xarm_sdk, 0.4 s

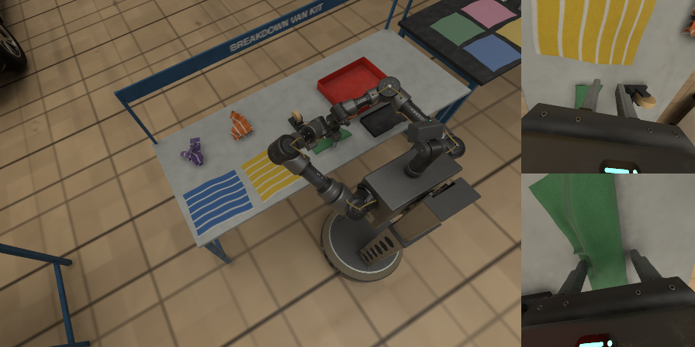R 510 14 21, 0 0 -100, -100 -1 0, 76. L 514 207 146, 37 1 -93, 93 1 37, 28. Base. Camera -134 696 1407, 43 -15 -89, -48 -87 -9
right.set_servo_cartesian([509.5, 13.7, 20.6, -179.8, -0.2, -89.7])
right.set_gripper_position(590)
left.set_servo_cartesian([514.5, 206.9, 145.6, 158.0, -0.2, 90.5])
left.set_gripper_position(217)
base.move(0.0, 0.0, 0.0)

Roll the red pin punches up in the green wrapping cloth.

right.set_servo_cartesian([509.7, 13.8, 15.5, -179.8, -0.1, -89.7])
